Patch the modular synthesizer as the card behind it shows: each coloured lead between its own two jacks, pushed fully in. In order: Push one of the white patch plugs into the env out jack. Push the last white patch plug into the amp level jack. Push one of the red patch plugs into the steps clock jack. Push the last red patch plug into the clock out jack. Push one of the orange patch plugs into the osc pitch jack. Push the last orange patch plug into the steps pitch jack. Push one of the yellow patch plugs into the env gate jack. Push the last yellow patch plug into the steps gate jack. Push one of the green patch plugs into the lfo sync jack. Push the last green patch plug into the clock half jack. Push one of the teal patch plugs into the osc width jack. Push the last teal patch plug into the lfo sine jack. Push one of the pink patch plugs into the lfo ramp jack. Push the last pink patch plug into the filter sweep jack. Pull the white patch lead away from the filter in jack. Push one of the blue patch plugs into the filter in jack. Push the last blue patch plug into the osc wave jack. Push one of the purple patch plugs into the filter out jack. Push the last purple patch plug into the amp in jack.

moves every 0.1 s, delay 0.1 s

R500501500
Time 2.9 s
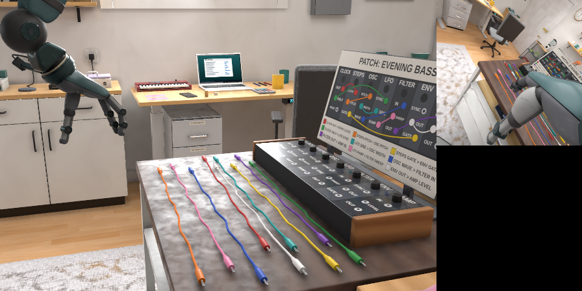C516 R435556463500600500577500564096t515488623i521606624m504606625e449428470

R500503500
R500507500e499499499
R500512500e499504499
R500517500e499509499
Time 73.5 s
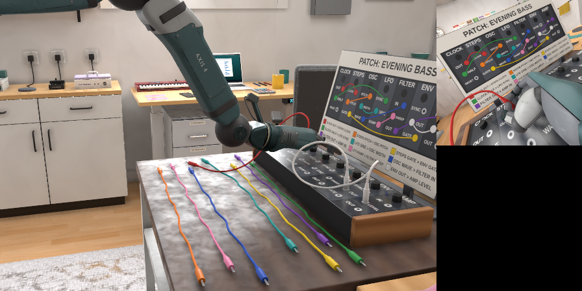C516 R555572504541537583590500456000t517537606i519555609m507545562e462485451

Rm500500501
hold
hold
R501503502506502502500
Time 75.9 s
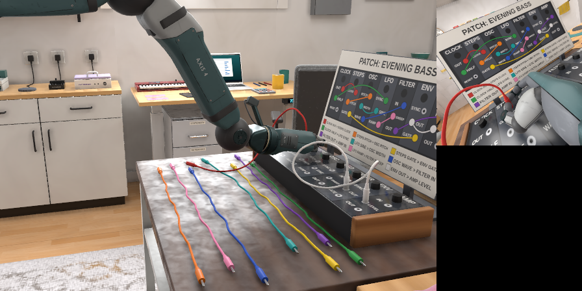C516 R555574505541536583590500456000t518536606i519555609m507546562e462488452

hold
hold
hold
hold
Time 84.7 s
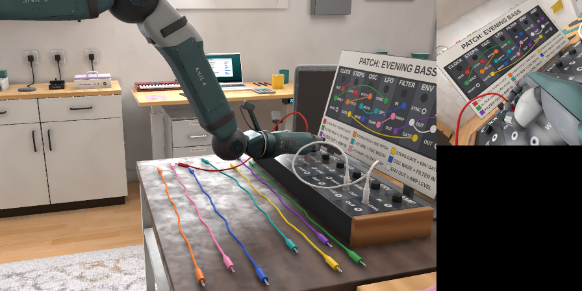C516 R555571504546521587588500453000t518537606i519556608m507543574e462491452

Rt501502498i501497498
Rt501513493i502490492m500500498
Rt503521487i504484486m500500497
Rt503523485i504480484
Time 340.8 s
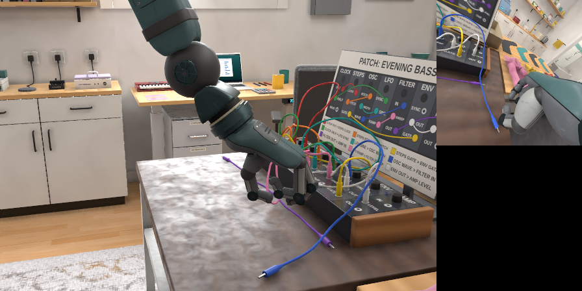C516 R523568393505599510594498466009t517530607i518564608m506544574e447443403

R493530481500505500500
R495523486500503500500
R497516491
R498510495500501500500
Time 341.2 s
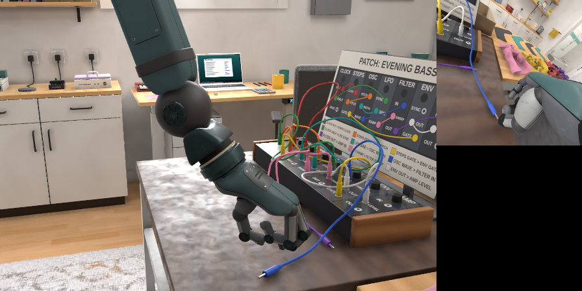C516 R520580385505599511591500458009t517530607i518564608m506544574e452451398

R499506497
hold
hold
hold
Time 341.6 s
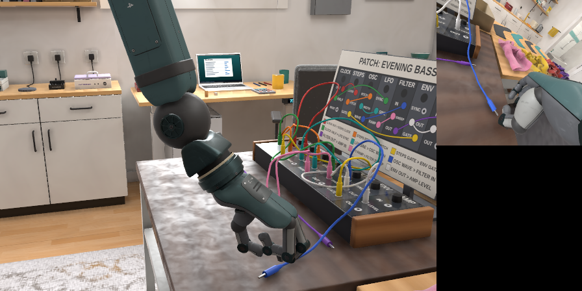C516 R519583384505599511590500457009t517530607i518564608m506544574e453453397

hold
hold
R499501501
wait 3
R502505504500499500500t500498500i499502500
R504510509500498500500
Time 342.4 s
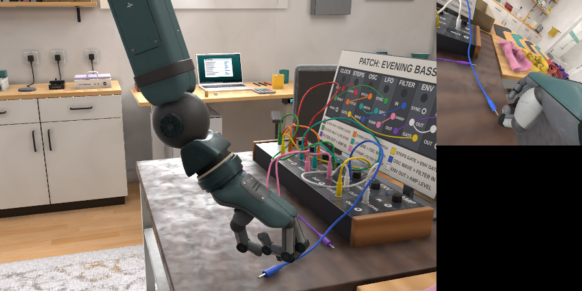C516 R519583384505599511591500457009t517530607i518564608m506544574e453453397

R506516514500497500500
R507519515500496500500i500501500
R506519512
R503517506
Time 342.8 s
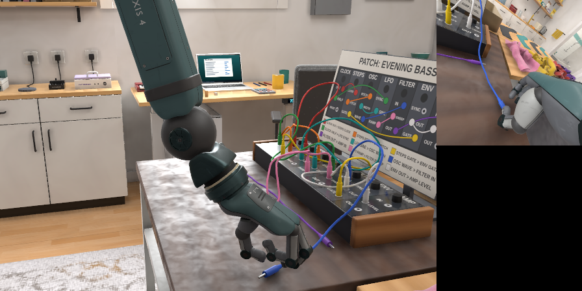C516 R521589390504599511592500462011t517528606i517566608m506544574e457457399

R501512502
R500508501
hold
R500503500
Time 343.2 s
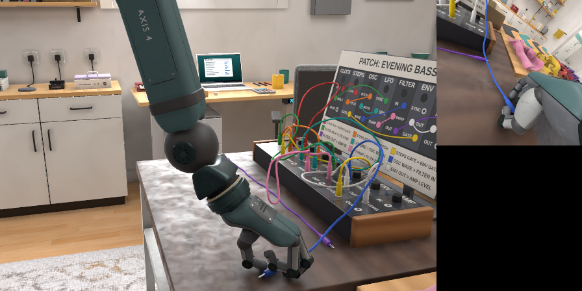C516 R522593391505599512592500462011t517528606i517566608m506544574e459461399

Rt500505500i500495500
hold
hold
Ri500495500
Ri500495500
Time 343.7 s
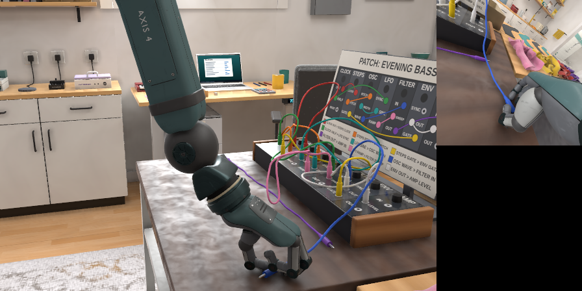C516 R522593390505599512592500462005t517532606i518562608m506544574e459462399

Rt500501500
Rt500503500
Rt501502499i501497499
Rt501508495i502491495m500500497
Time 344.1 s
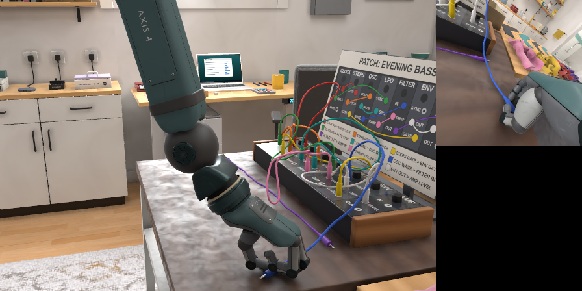C516 R522593390505599512592500462002t517533606i518558608m506544574e459462399

Rt502514492i503486491
Rt502514492i503486491m500500497
Rt502515492i502486492m500500497
Ri503486492m500500497
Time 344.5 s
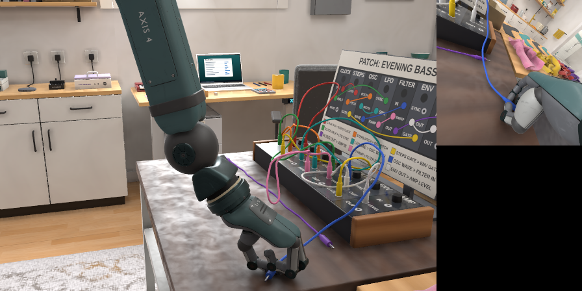C516 R522594391505599512592500462000t517536604i519555606m506544571e459462399

Rm500500497
Ri503485491m500500497
Rm500500497
R500499500t503513493i503487492m500500497
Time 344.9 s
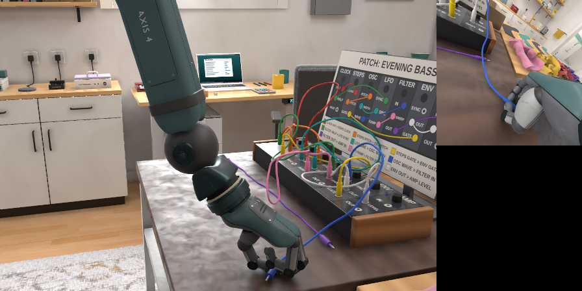C516 R522593391505599512592500462000t517537605i519555607m506544568e459462399

R500492500500501499500t502511494i502488493m500500497
R500482501501502497500t502511495i502489494
R499473502502503496500t502510495i502490494m500501498
R499467505502503496500t502509495
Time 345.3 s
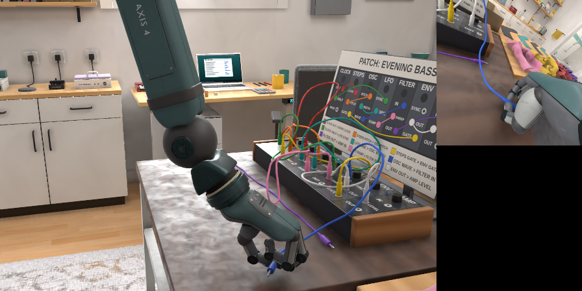C516 R522590391507599512592499461000t517537605i521555607m506544564e458459400

R499465507502502496500t503509495m500501499
R499464509502502496500
R499463511503502495500
R499461513503502495500
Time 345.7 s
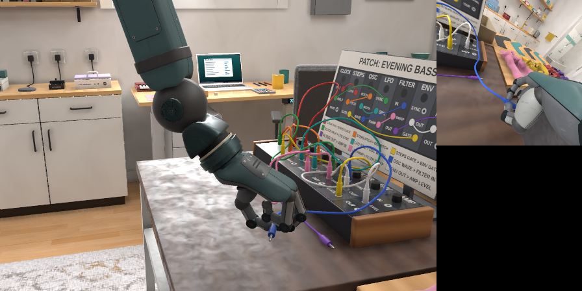C516 R522575393513598515590494457000t517537605i522555607m506545563e451448402

R498459515503502495500
R497458518504502494500
R495458522505501493500t503509496
R493460527505501492500
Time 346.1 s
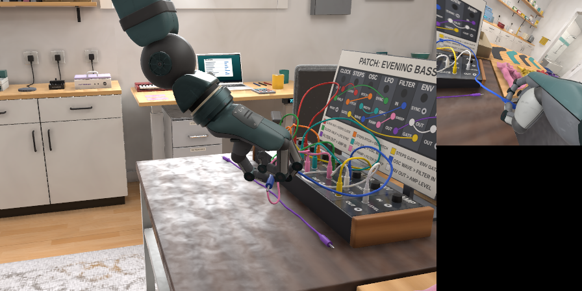C516 R521557399522596519588489454000t517537605i522555607m506545563e440436407

R491463533506500492500
R488466538508499491500
R486470543509499491500
R485474546510498491500
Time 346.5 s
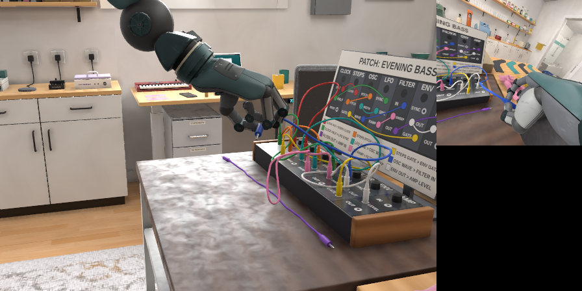C516 R517541412533590527586483452000t517537606i522555607m506545563e428426413

R487478549510496490500t504509496
R490481551511495490500
R494483552512495491500
R499485553512494492500
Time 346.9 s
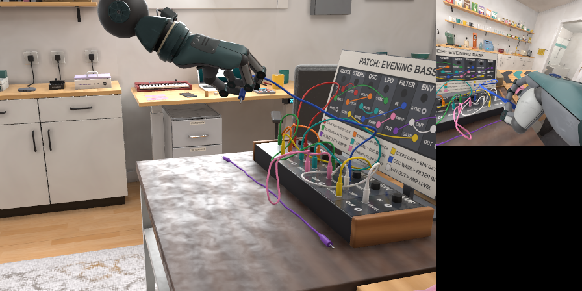C516 R512530432543580541586478453000t518536606i522555607m506545563e419422418

R505487554512494493500
R510489554513494493500
R514491554513494493500
R518493553512494494500
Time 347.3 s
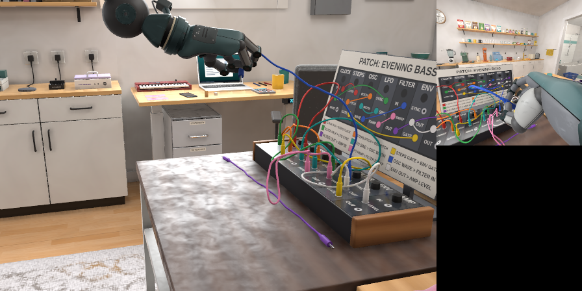C516 R513523453547567558587476456000t518536606i522555607m506545563e420423424

R521494551512495495500
R525496550512495495500t504509496
R528498548513496495500
R533500545513497496500
